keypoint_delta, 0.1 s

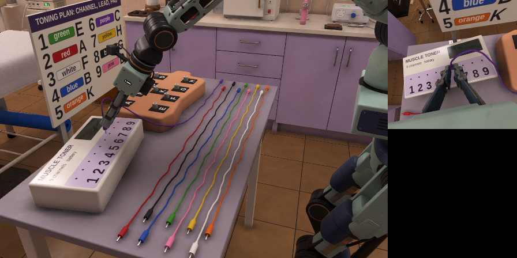R -229 410 786, -54 83 9, 17 0 99, 11. Base. Camera 549, 0 49 87, 100 1 0

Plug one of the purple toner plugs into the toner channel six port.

R495512502498498508494498488 B500500500
